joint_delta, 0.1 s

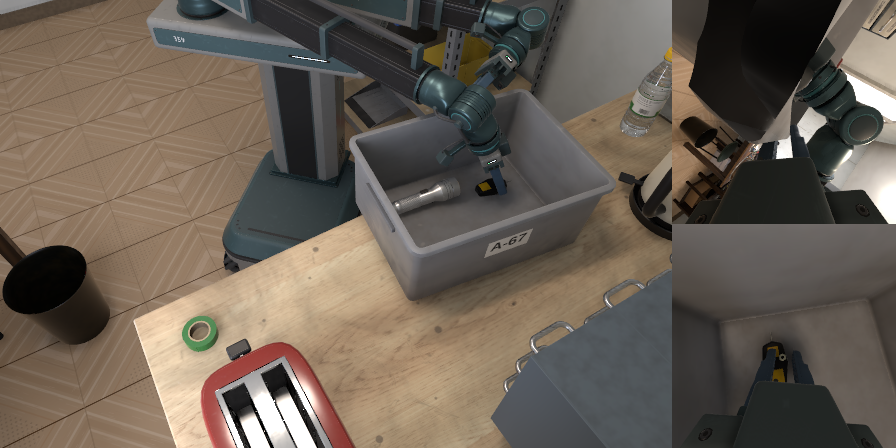R joints -62 215 215 20 -75 -53, 398 659 34, -16 38 -91, 93 38 0, 23. L joints 78 28 64 71 -106 30, 349 544 176, 83 -46 -32, 51 38 77, 17. Torso joints 663. Camera 1204 554 869, -58 -19 -79, -28 96 -3

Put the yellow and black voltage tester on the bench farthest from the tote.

R500500500499501500479 L501500500500499500483
